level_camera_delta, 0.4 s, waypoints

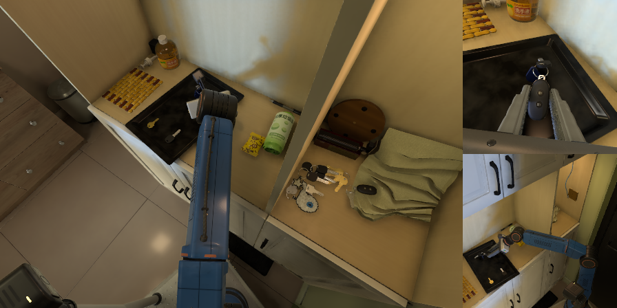R -123 604 539, -25 66 71, 94 0 33, 33. Camera 636, -4 88 46, 100 5 0

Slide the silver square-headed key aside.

R503511495499500499514
